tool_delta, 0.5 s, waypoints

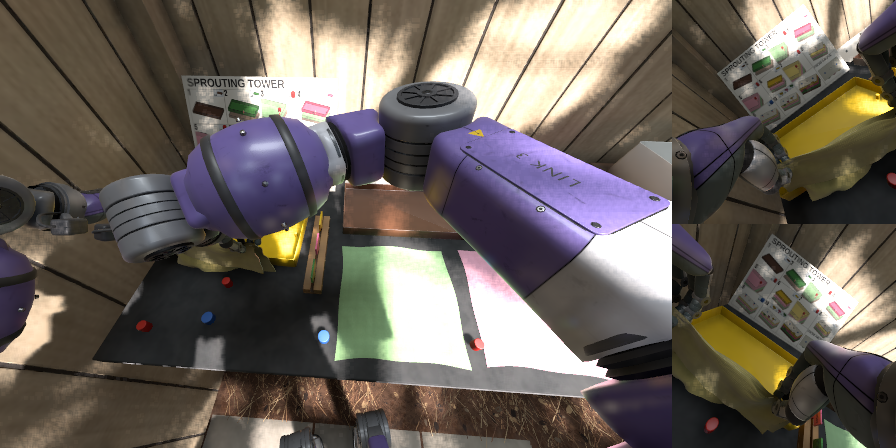R -180 362 251, 0 100 2, 10 -2 99, 2, tips 15 30 124, 21 45 124, 5 48 125, -12 47 122. L -362 359 272, 0 100 2, -11 2 -99, 2, tips 15 -43 121, 21 -58 124, 4 -61 124, -13 -57 122. Base. Camera 483, 0 78 63, 100 0 0

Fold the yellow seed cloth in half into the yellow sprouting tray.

R500517508502500501498t501510498i499495498m500497499r500500500 L500483509499500500498t500499500i500501500m500500500r500500500 B500500500
